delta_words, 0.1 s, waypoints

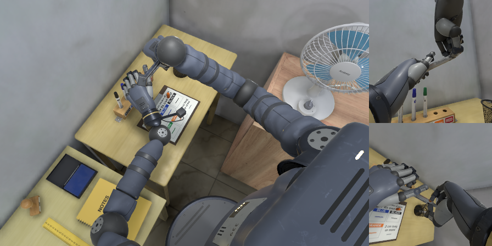R -56 635 527, 22 94 26, -71 -3 70, 0, tips 17 36 105, 19 56 108, 7 45 63, -10 43 56, -22 42 51. L -121 692 510, -10 32 94, 57 79 -21, 0, tips 64 -96 80, 22 -61 91, 5 -62 96, -13 -57 90, -29 -53 78. Base. Camera 869, 3 90 44, 100 -4 0

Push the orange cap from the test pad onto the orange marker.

R left 1 up 1 away 1 tipaway 0t504523485i506477481m500500500r501499501l501499501 L right 21 up 13 away 21 tipaway 0t500500500i500512479m500513477r501512477l500508482 B500500500
